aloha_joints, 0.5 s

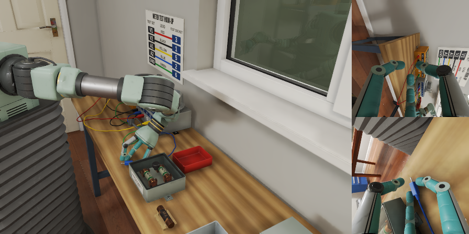R joints 86 77 -122 101 -91 103 -166, 217 -397 779, -62 40 -68, 56 -37 -74, 30, tips 0 -23 147, 20 10 146, -20 10 146. L joints 16 52 -9 106 -114 54 -14, 566 301 880, 71 -56 -42, 57 11 82, 28, tips 0 22 146, 19 -11 146, -19 -11 147. Torso joints 300. Base. Camera -488 -932 1397, 81 39 -45, 43 -90 0
[0.280, 0.902, -0.165, 1.851, -1.992, 0.944, -0.239, 0.20, 0.000, 0.022, 0.146, 0.019, -0.011, 0.146, -0.019, -0.011, 0.147, 1.509, 1.349, -2.129, 1.765, -1.592, 1.798, -2.903, 0.21, 0.000, -0.023, 0.147, 0.020, 0.010, 0.146, -0.020, 0.010, 0.146, 0.300, 0.000, 0.000, 0.000]

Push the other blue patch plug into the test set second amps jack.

[0.282, 0.902, -0.165, 1.851, -1.993, 0.945, -0.238, 0.20, 0.000, 0.022, 0.147, 0.019, -0.011, 0.146, -0.019, -0.010, 0.147, 1.510, 1.343, -2.131, 1.736, -1.597, 1.812, -2.930, 0.21, 0.000, -0.021, 0.147, 0.018, 0.013, 0.147, -0.019, 0.012, 0.147, 0.299, 0.000, 0.000, 0.000]
